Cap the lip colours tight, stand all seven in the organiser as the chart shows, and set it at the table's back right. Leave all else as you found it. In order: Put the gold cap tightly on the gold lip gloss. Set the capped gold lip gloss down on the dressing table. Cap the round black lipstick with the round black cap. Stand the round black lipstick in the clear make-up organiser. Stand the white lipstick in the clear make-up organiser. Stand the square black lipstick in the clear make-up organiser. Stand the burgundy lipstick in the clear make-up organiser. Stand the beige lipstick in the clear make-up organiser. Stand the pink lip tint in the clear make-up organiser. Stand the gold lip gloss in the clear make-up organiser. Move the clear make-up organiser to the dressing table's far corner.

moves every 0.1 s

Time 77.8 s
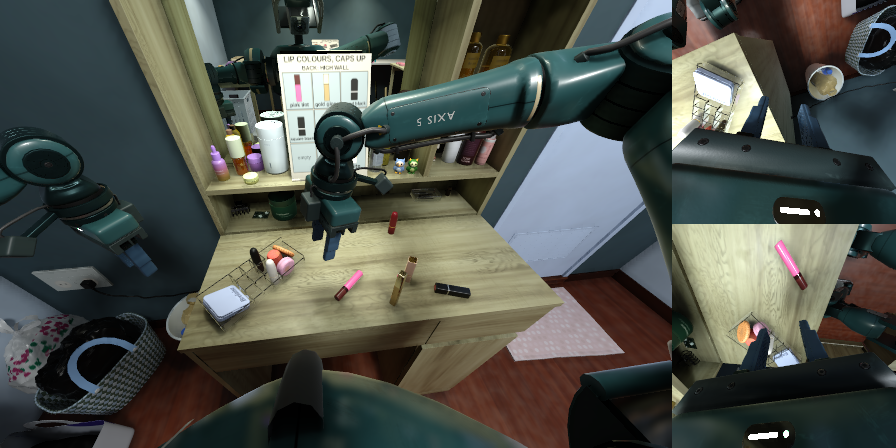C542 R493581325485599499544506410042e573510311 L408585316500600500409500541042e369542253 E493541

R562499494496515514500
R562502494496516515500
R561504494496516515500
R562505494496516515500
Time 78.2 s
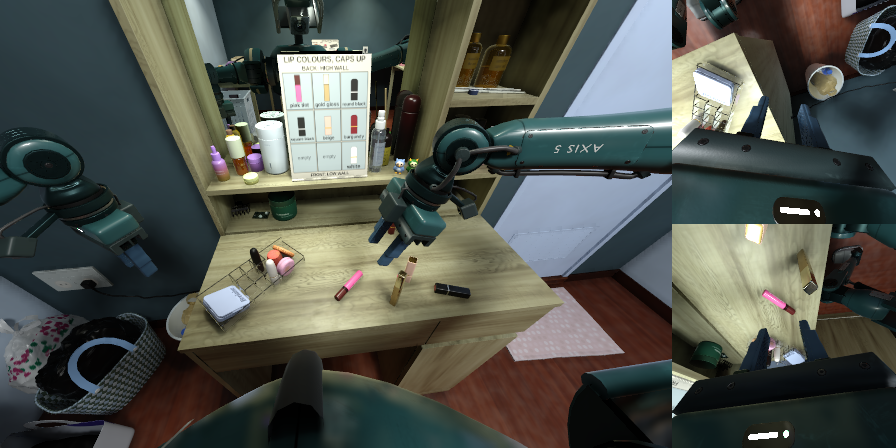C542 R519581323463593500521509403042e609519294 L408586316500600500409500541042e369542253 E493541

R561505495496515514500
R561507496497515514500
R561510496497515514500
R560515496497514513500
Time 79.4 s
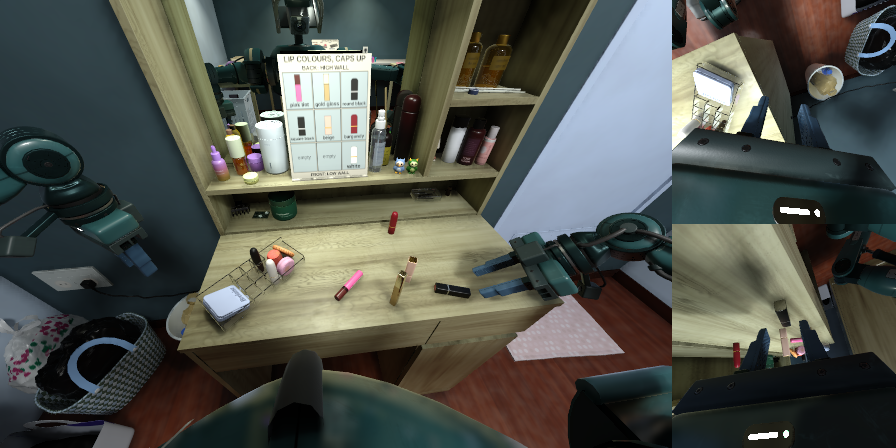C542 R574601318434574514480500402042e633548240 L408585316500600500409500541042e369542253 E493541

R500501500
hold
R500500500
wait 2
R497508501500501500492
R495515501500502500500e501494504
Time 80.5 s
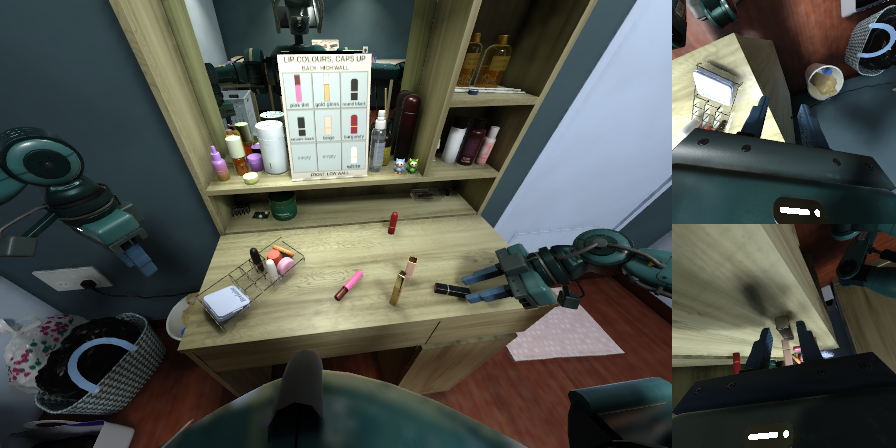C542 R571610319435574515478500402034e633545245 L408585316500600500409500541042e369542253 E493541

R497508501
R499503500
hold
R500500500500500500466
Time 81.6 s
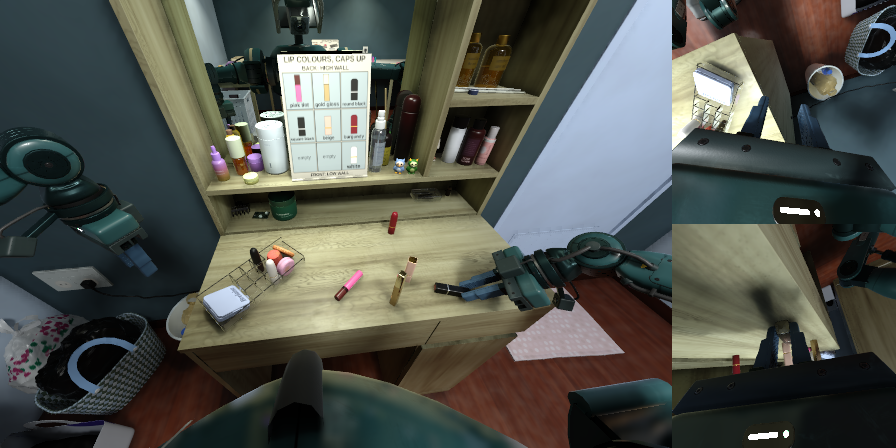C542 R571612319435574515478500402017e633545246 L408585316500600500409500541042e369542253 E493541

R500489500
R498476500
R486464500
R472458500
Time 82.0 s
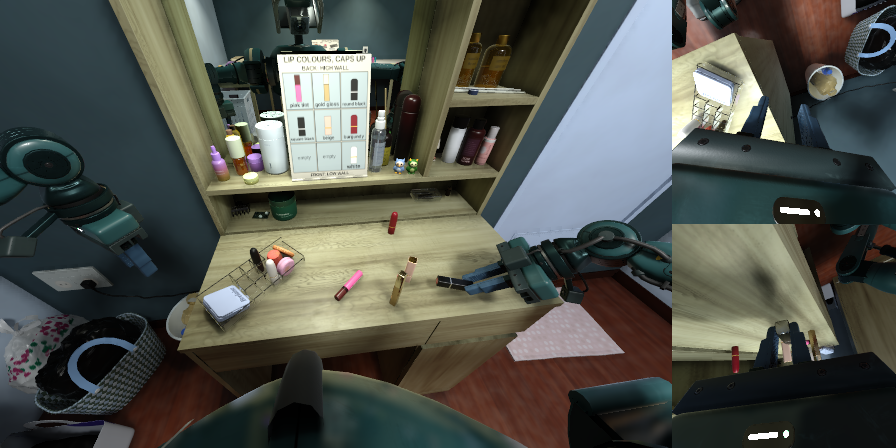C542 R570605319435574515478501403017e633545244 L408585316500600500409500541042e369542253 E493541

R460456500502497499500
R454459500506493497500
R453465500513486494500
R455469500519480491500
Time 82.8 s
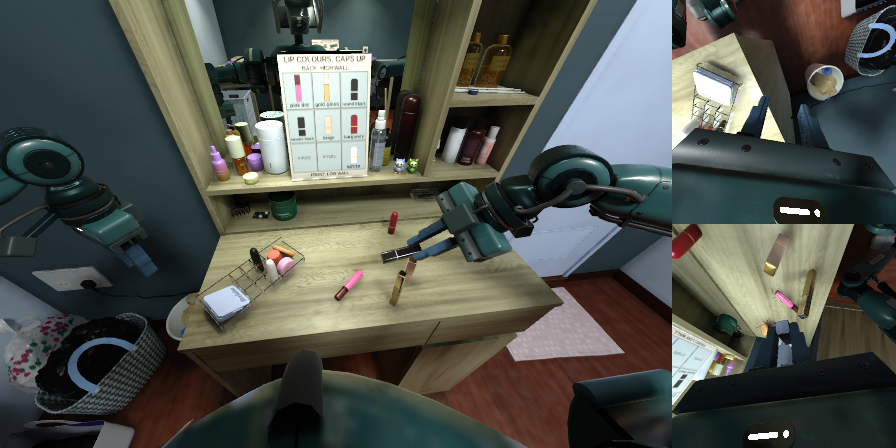C542 R533577320443580520526540412017e628535269 L408585316500600500409500541042e369542253 E493541

R466492501522476490500e481480535
R465493502522476489500e479481536
R465494502522476489500e475483536
R465494502522476490500e471481533
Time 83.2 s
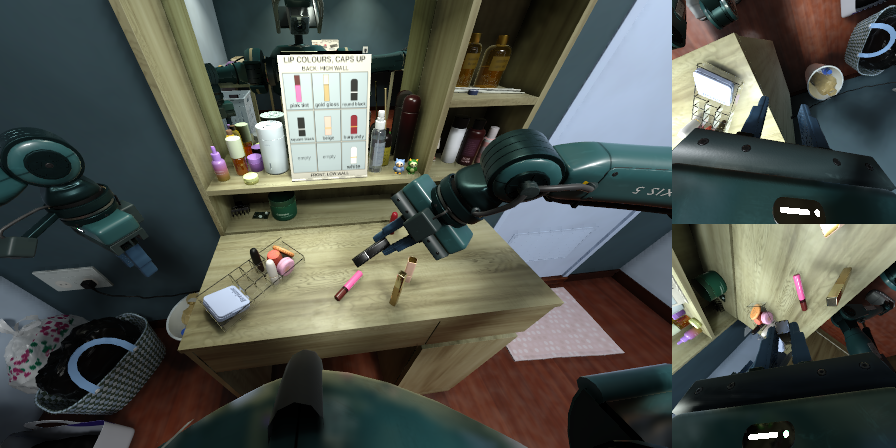C542 R518573321448581527560557444017e619527285 L408586316500600500409500541042e369542253 E493541

R466494501522477490500
R465493501522477490500
R465493502522476490500
R465494502522476490500
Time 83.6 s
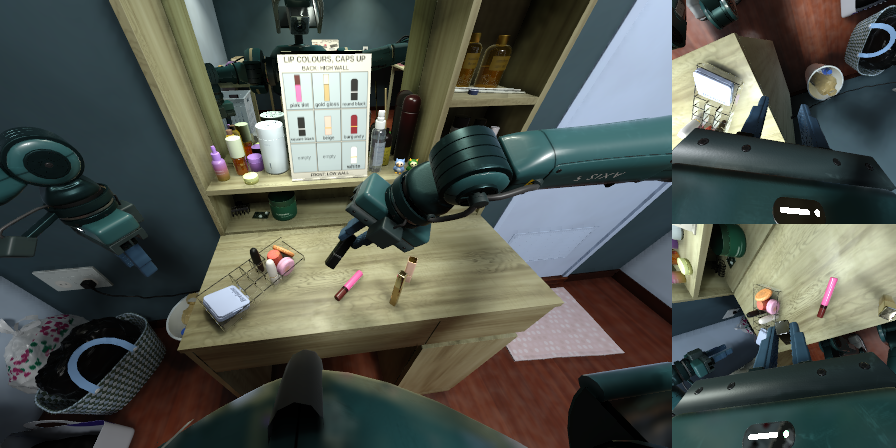C542 R503571322450579535581557488017e605519297 L408585316500600500409500541042e369542253 E493541

R465495502522476490500e463482520
R464496502521476489500
R464497502521477489500
R463499501522477490500
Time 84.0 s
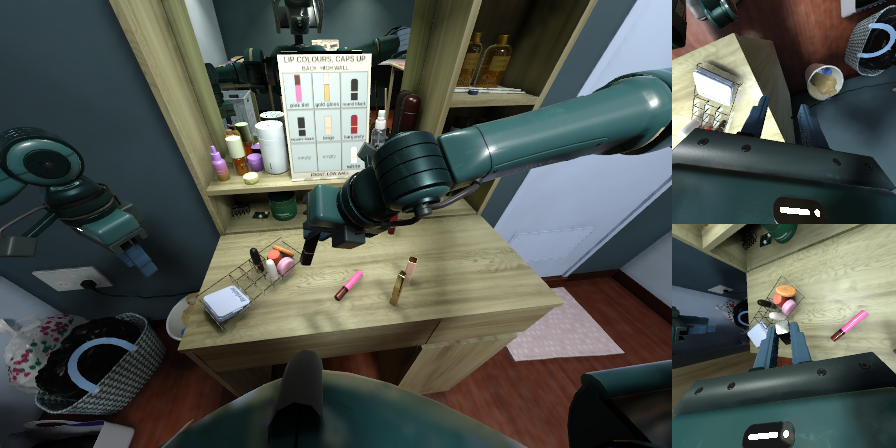C542 R490569322450576541586542528017e589512306 L408585316500600500409500541042e369542253 E493541

R461503501522476490500e460491513
R459508501521476490500e456493512
R453514501520478491500e450498513
R449520500517481492500e444505512
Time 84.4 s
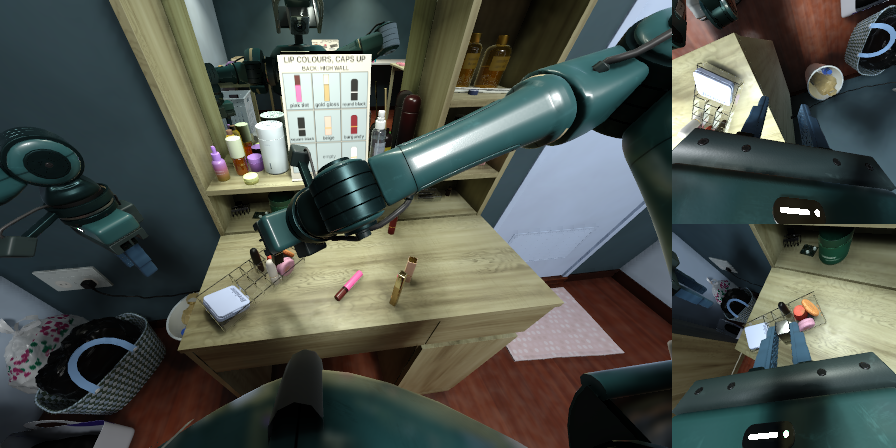C542 R470572323445569547572511569017e569509311 L408586316500600500409500541042e369542253 E493541

R447525500511488495500e443514511
R452527500e447520508
R468525500501499501500
R486521500500500501500
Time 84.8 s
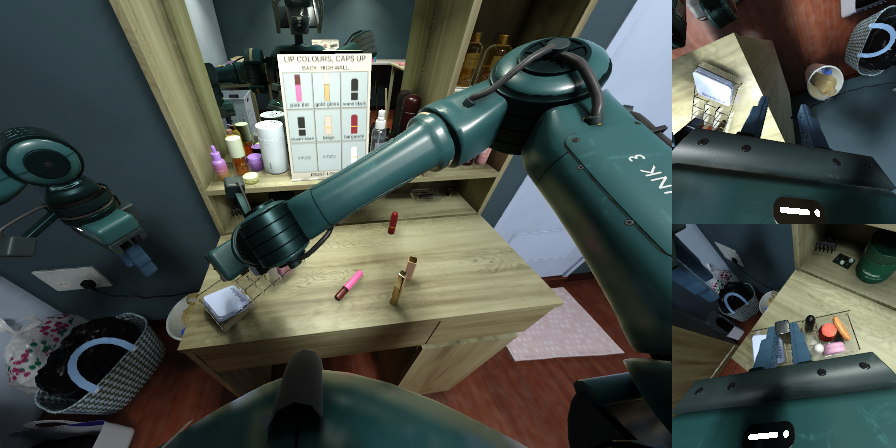C542 R450583323443567547564500577017e549516315 L408585316500600500409500541042e369542253 E493541

R497512501
R500505501
hold
hold
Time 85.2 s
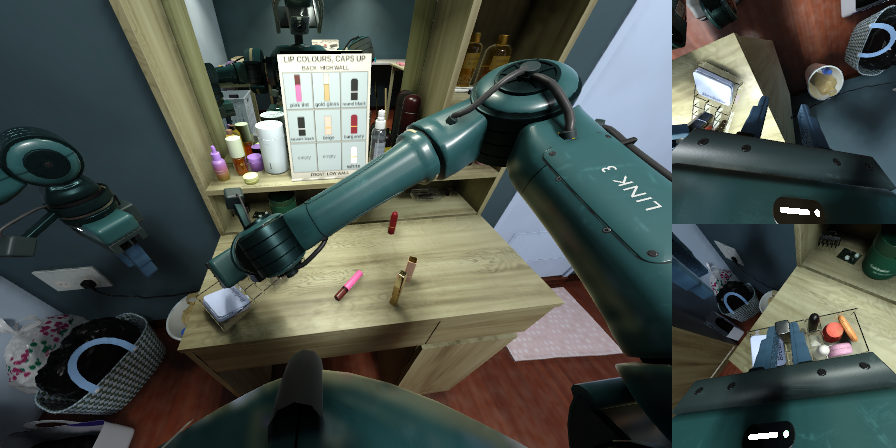C542 R450586323443567547564500577017e547519315 L408585316500600500409500541042e369542253 E493541

hold
R500507499499499499500
R500514498
R500518498
R501522498e494511502
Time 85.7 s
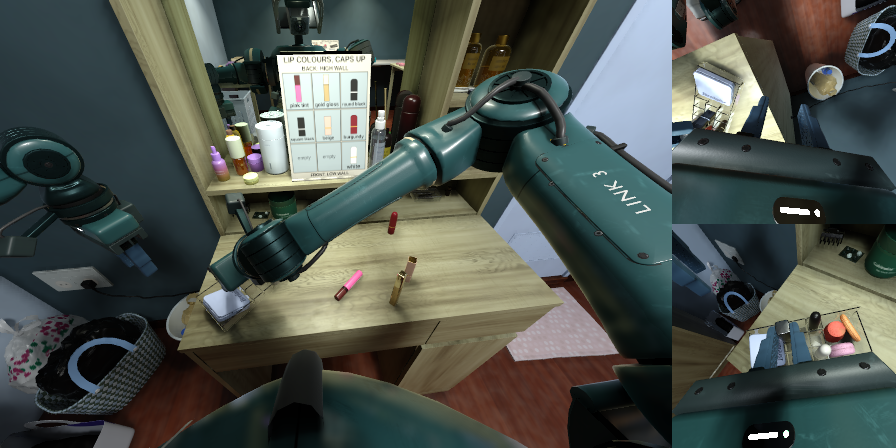C542 R449588323442566548563500577017e547522317 L408585316500600500409500541042e369542254 E493541

R500530499
R500536499
R500540500
R498502503499500500500e500500500
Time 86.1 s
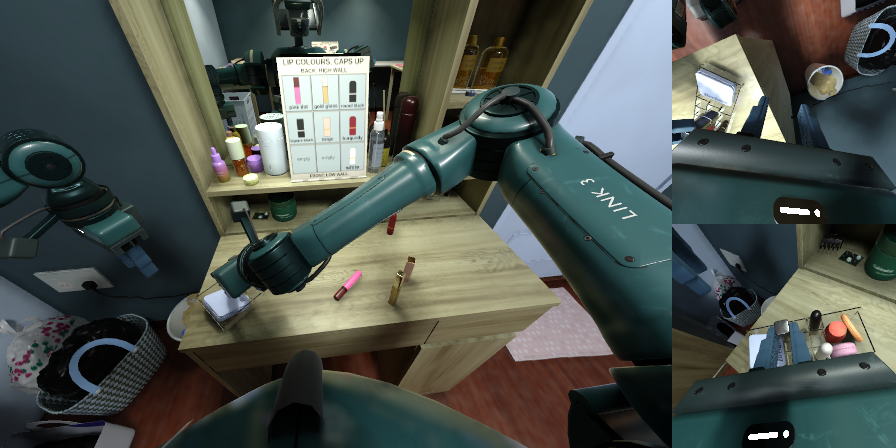C541 R449590323439562550563500578018e546525318 L408585316499600501409499541042e368542254 E493541

R498499503500500500500
hold
R500502499
hold
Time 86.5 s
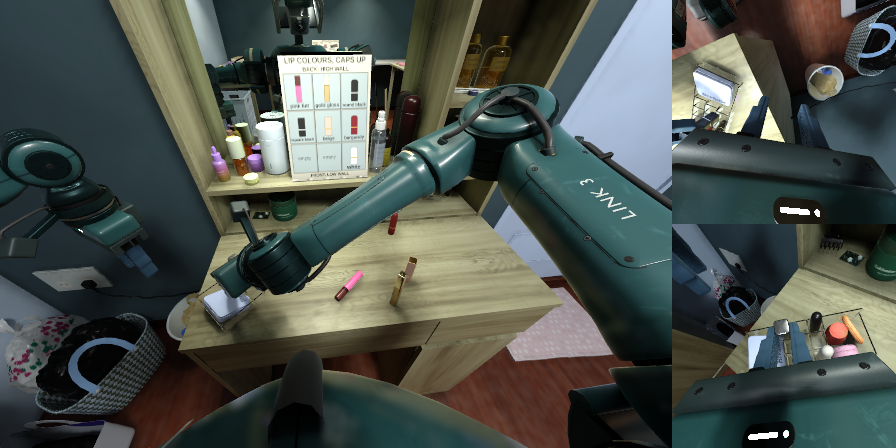C542 R449590323439562550563500578017e547524317 L408586316500600500409500541042e369542253 E493541

R500499500
R500495500
R500490499
R500491500
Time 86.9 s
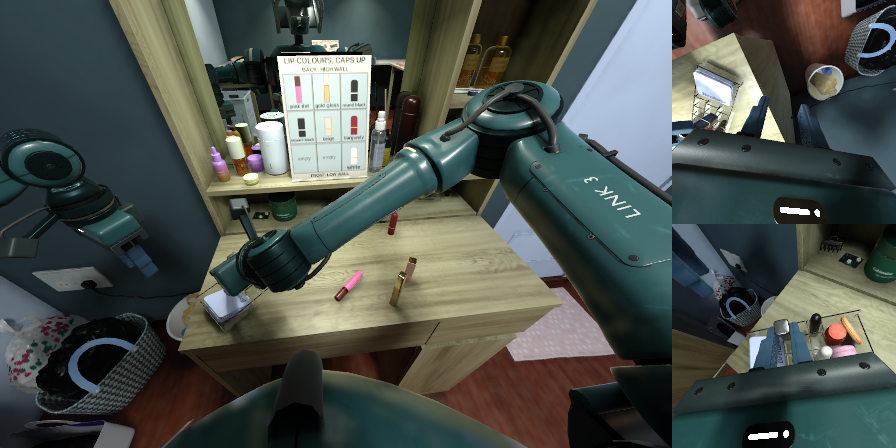C542 R449588323439562549563500578017e548523317 L408586316500600500409500541042e369542253 E493541

R500495500
L500501500
hold
hold
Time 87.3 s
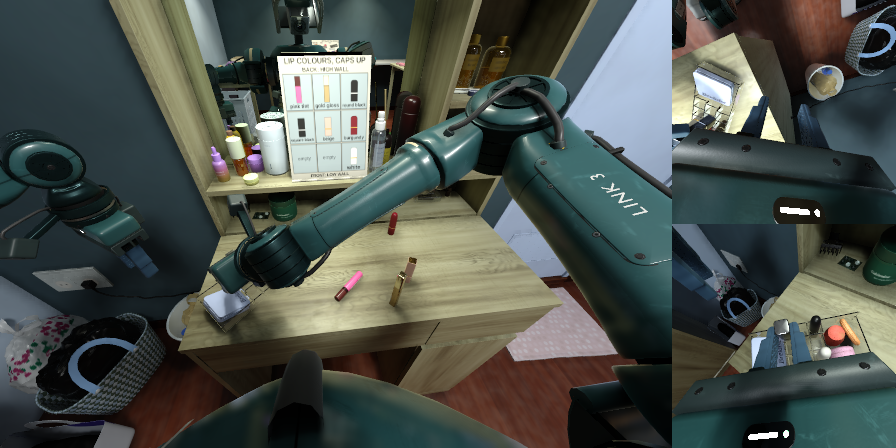C542 R449587323439562549563500578017e548522316 L408586316500600500409500541042e369542253 E493541

R501500500499500499500
R502503500494500493500
R503506499488499485500
R502506498489499487500e489479492
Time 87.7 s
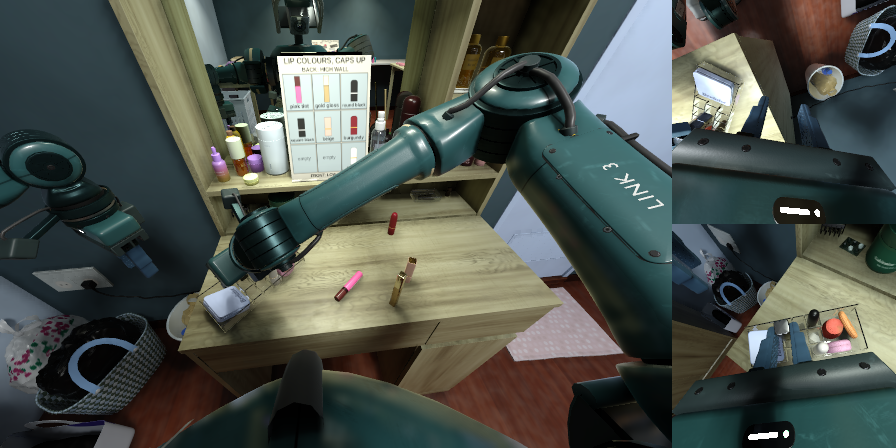C542 R450588323448575542562500578017e546518315 L408586316500600500409500541042e369542253 E493541

R501505498
R501507499499500499500
R501507499
R500506500
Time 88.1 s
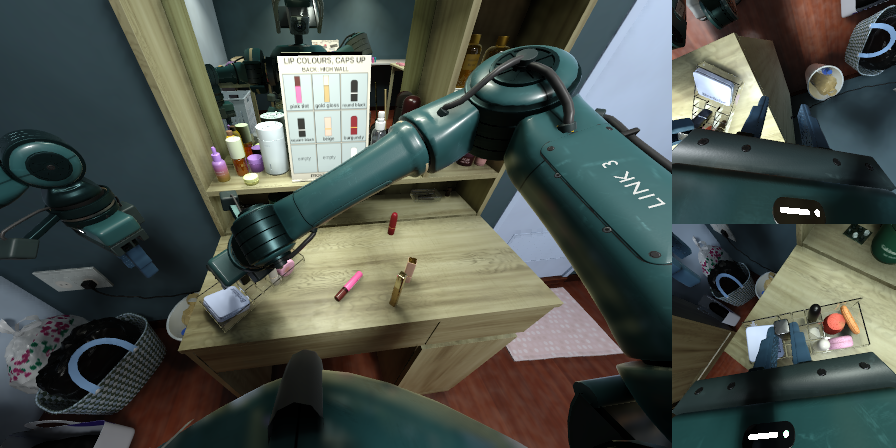C542 R450591322450577540562500578017e544517314 L408586316500600500409500541042e369542253 E493541

R500506500
R500506500
R500506500
R500506500
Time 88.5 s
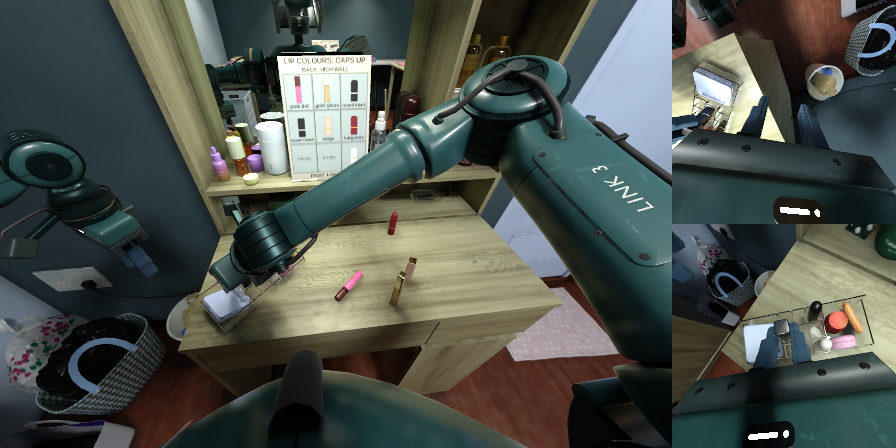C542 R450593322450577540562500578017e544518315 L408586316500600500409500541042e369542253 E493541

R500506500
R500506500
R500505500
R500505500
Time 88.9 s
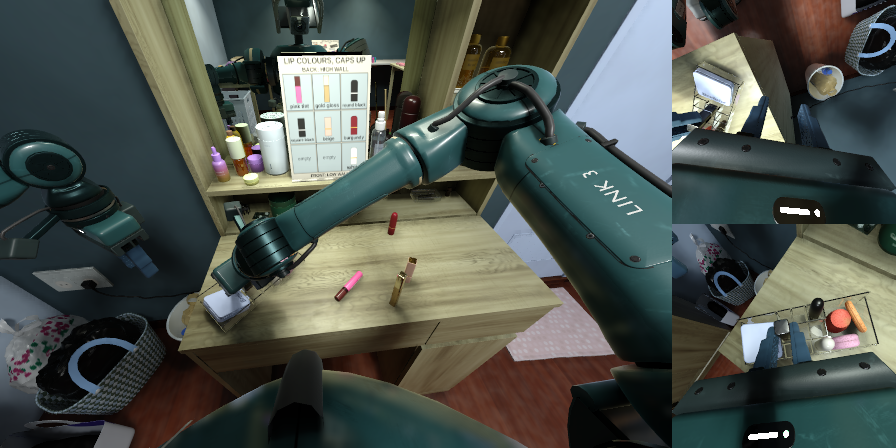C542 R450596322450577540562500578017e543520315 L408586316500600500409500541042e369542253 E493541

R500506500
R500506500
R500506501
R500506501e499501500
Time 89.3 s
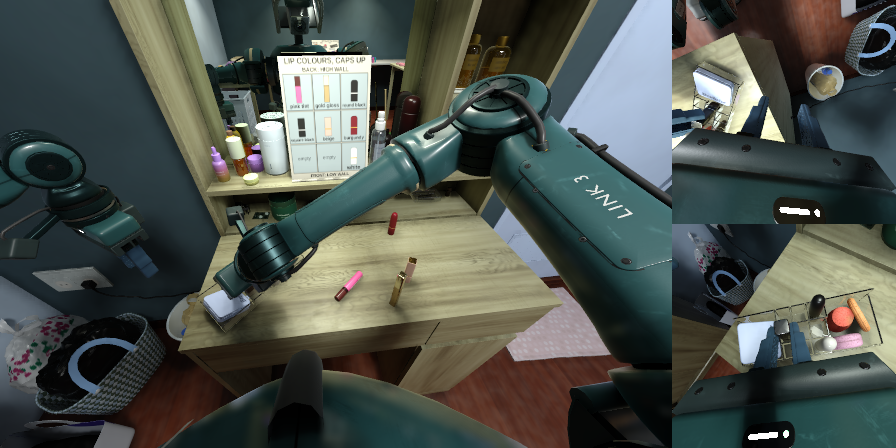C542 R450598322450577540562500578017e543522316 L408586316500600500409500541042e369542253 E493541

R500506500
R500505499
R500506500
R500506500
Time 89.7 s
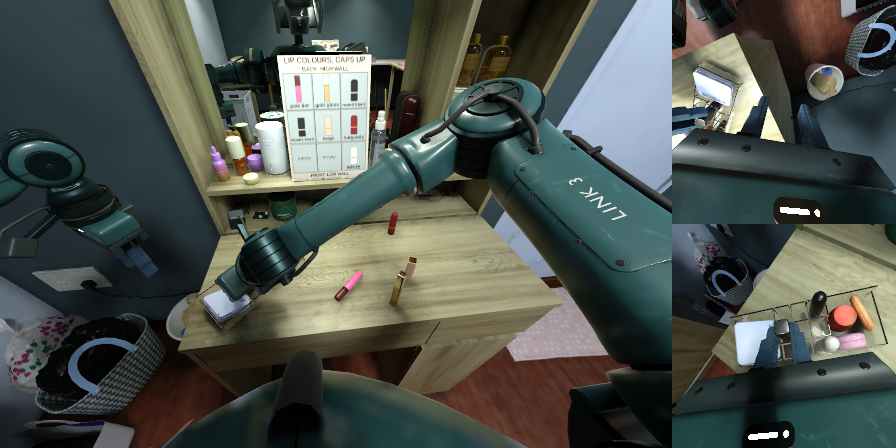C542 R450600322449576540562500578017e542523316 L408586316500600500409500541042e369542253 E493541

R500500500500500500500
hold
hold
hold
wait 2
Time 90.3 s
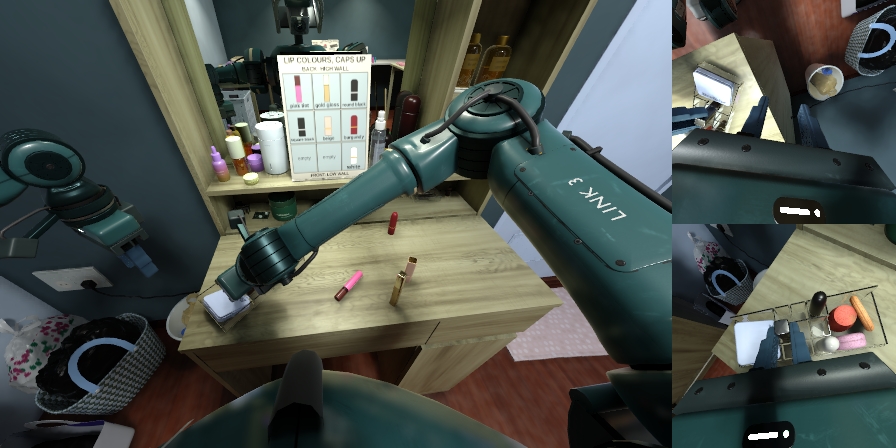C542 R450600322449576540562500578017e543523316 L408586316500600500409500541042e369542253 E493541

R501500500500500500510
R501500500499500499505
hold
R500494500500500500500
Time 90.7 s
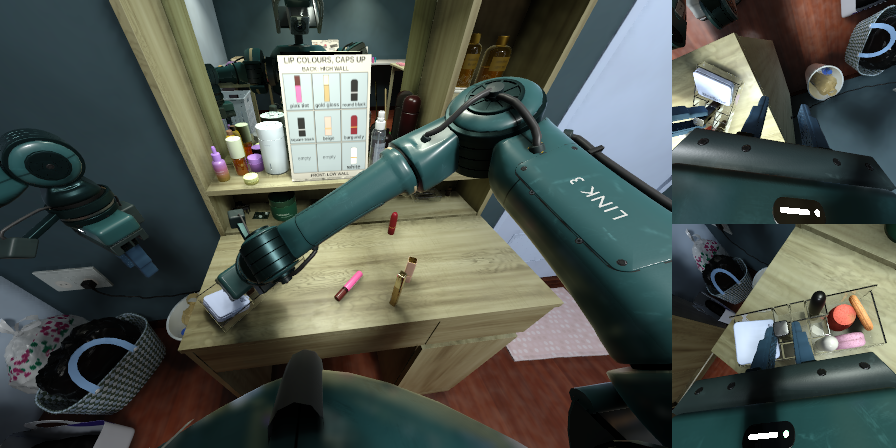C542 R450600322450577539562500578022e543523316 L408586316500600500409500541042e369542253 E493541

R500484499501500500521
R508477504502494497500
R521476511504486492500
R533481516505479488500e531467491
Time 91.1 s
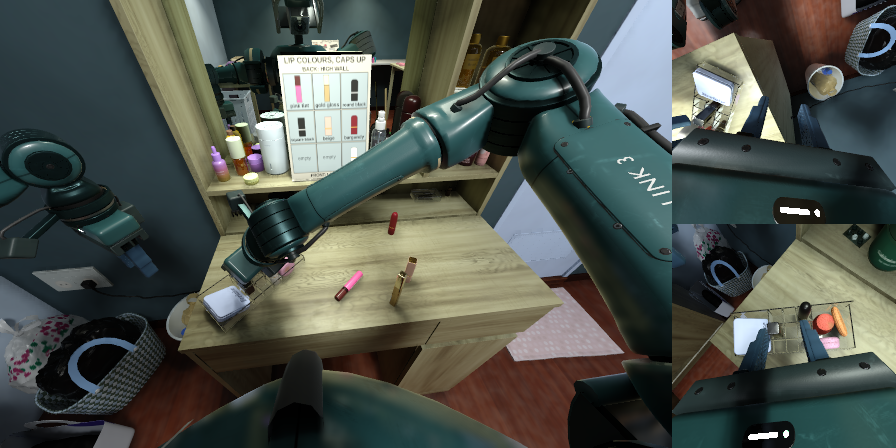C542 R456591325451579536551492586043e548515314 L408586316500600500409500541042e369542253 E493541

R539489518506474486500e532469489
R542496520507472485500e532479491
R543498520508472484500e532490494
R543497520508472484500e533498496
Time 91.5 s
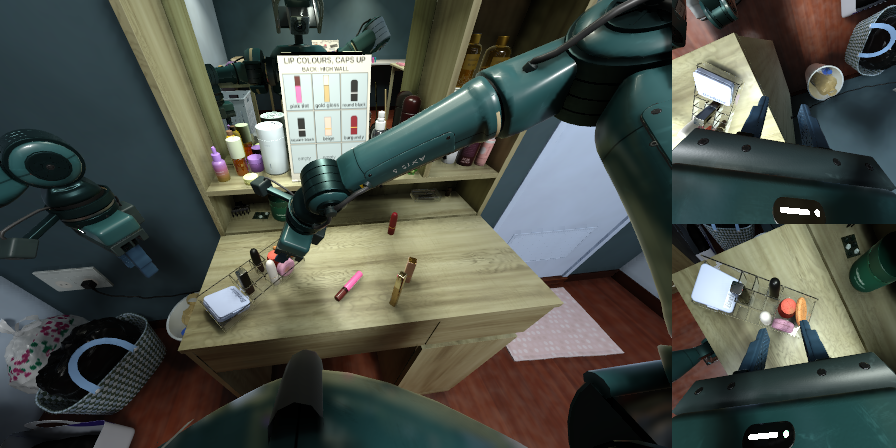C542 R474589333457586527511475596043e562506311 L408586316500600500409500541042e369542253 E493541

R543497521508471484500e533504497
R542498521508471484500e531507497
R543498521508471484500e527507497
R543497521508471484500
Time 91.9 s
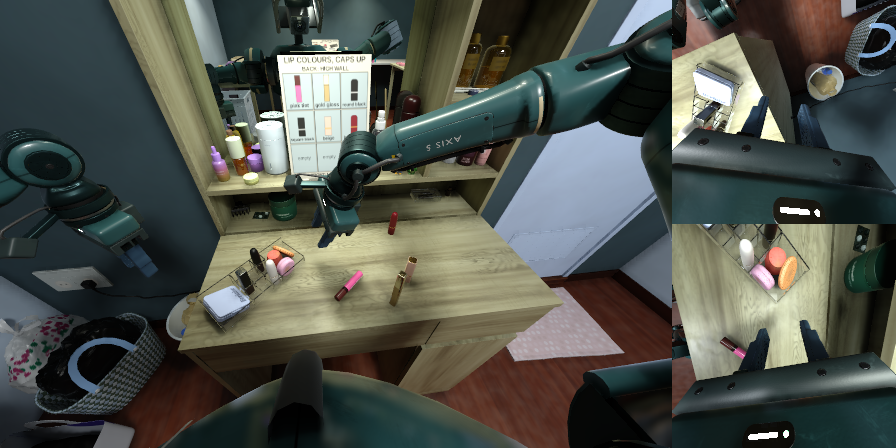C542 R492587342468592522465467588043e575508309 L408586316500600500409500541042e369542253 E493541

R543497521508472484500
R543497522508472484500
R543497523508471484500
R544497523508471484500
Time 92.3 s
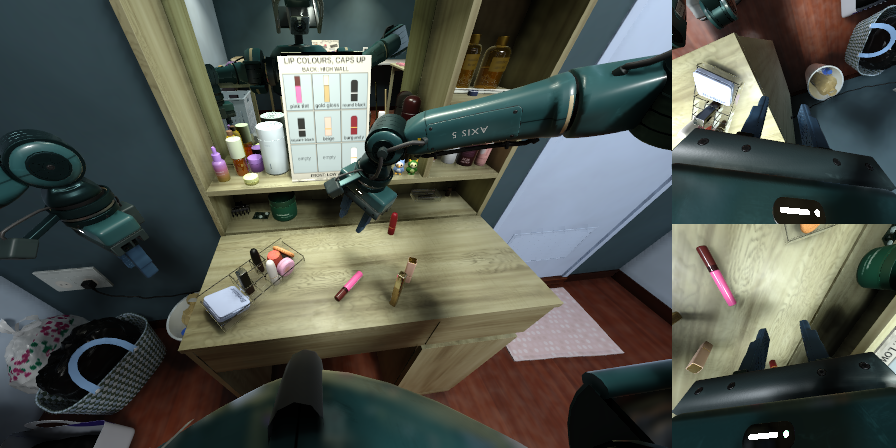C542 R511586352481596522426471561043e584511307 L408586316500600500409500541042e369542253 E493541

R544497523508472484500e514499493
R544496523508472484500
R543495523508472484500
R543497524508472484500
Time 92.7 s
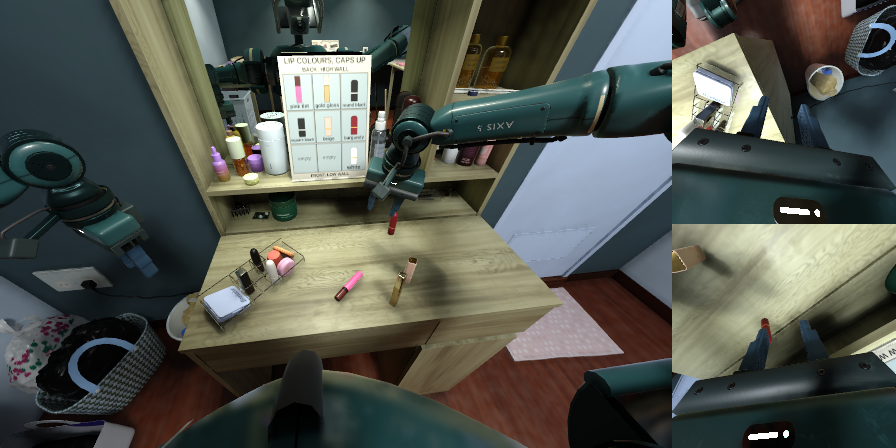C542 R530585361493596527404486524043e591512304 L408586316500600500409500541042e369542253 E493541

R541499524508473484500
R532504520506479488500
R517511512504488493500e507511500
R506512506e504513503
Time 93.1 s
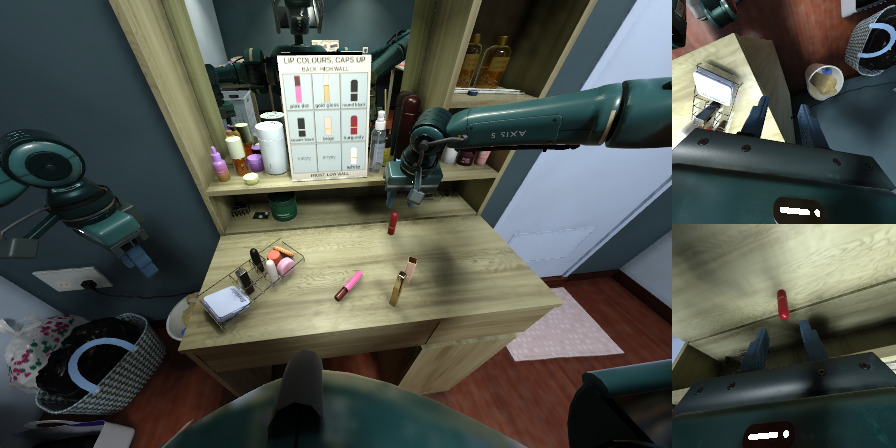C542 R541587368500594534400500497043e596514303 L408586316500600500409500541042e369542253 E493541

R501507502
hold
hold
hold
R499509503500500500492
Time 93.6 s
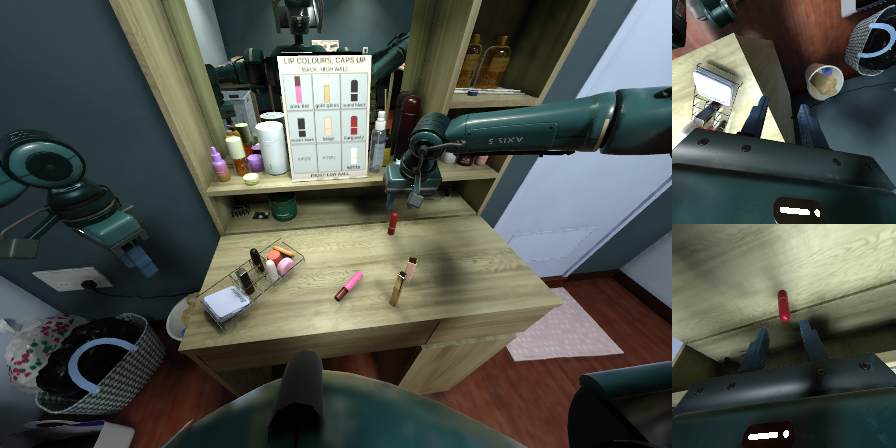C542 R541588368500594534400500498043e596517303 L408586316500600500409500541042e369542253 E493541

R498518506
R498522507
R499518506500500501500
R500516504
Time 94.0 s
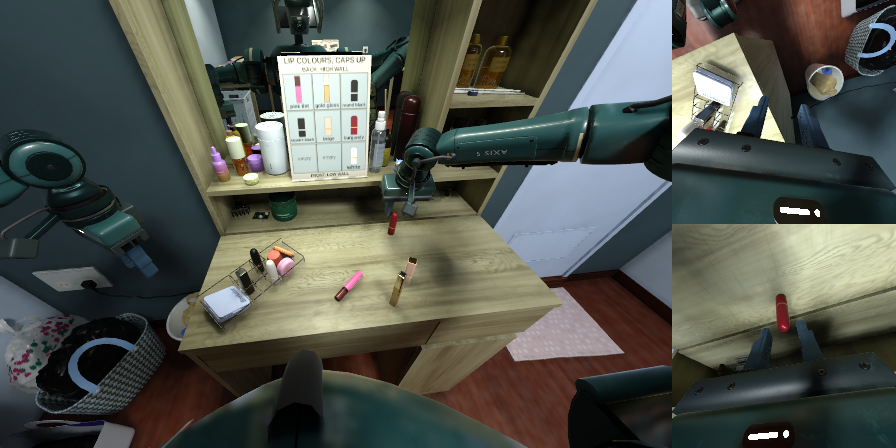C542 R540596371499594534400500498035e594520306 L408586316500600500409500541042e369542253 E493541

R500514503
R500509502
hold
R500500500
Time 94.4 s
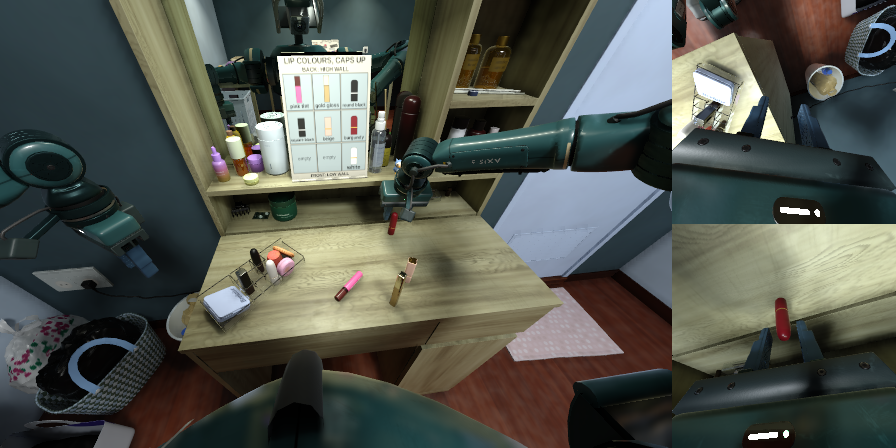C542 R540600372499594534400500498035e594522307 L408586316500600500409500541042e369542253 E493541

R500500500500500500464
hold
hold
hold
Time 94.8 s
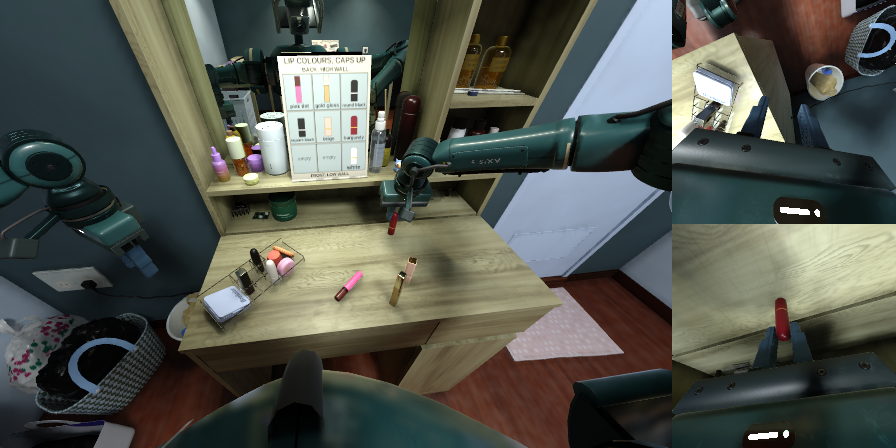C542 R540600372499594534400500498019e594522307 L408586316500600500409500541042e369542253 E493541

hold
hold
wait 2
R500489500
R497478498500499500500
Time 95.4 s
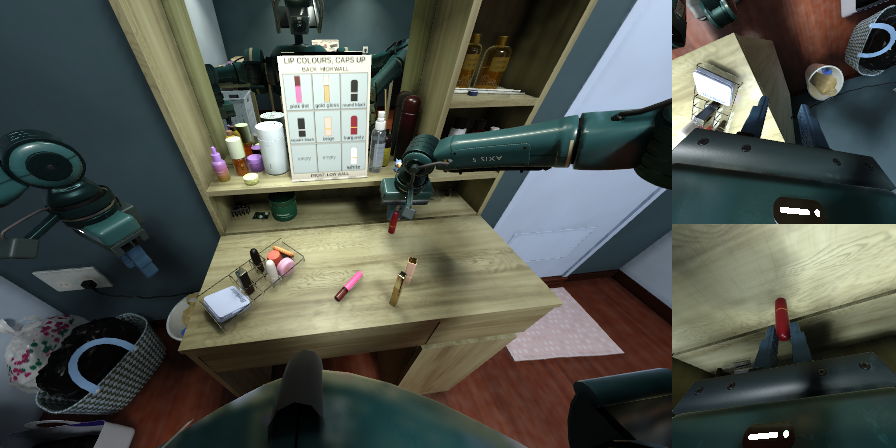C542 R540599372499594534400500498018e594522306 L408586316500600500409500541042e369542253 E493541

R482471492500494500500
R466472484500489500500e489483500
R452478477500486499500
R446485474500484500500
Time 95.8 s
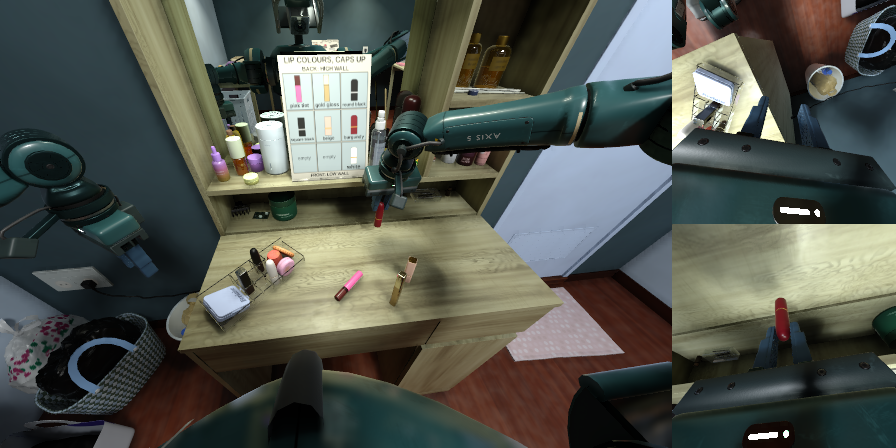C542 R525586365494594534402500481018e590515306 L408586316500600500409500541042e369542253 E493541

R443489473500482500500
R443490473500482500500
R443489472500482500500e468490508
R443489472499482500500e466491507
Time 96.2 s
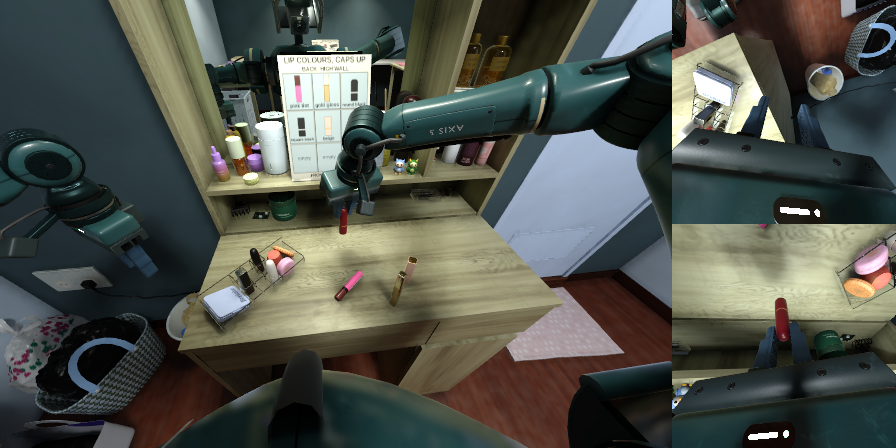C542 R500582353486594531410501456018e578512310 L408586316500600500409500541042e369542253 E493541

R443488472500482500500e464493506
R443489472500483501500e463497506
R443488472500483501500e462497504
R444489473500483500500e460499503
